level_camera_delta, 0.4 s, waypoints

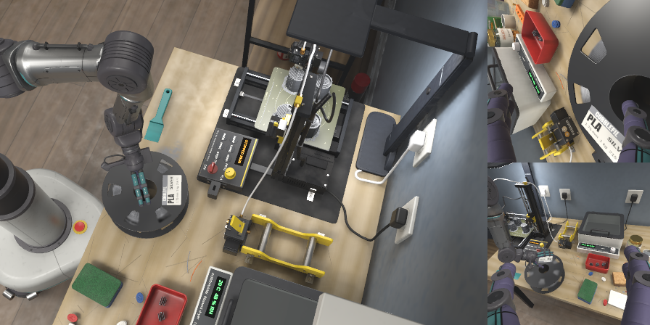R -428 723 207, 93 36 6, 5 2 -100, 83, tips 0 -50 96, 8 49 97, -8 49 97. L -153 1072 353, 22 65 -73, -19 76 62, 83, tips 0 50 96, 8 -49 97, -8 -49 97. Camera 1198, 6 93 37, 100 -7 0

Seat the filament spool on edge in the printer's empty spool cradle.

R500500500 L499524499500500500500
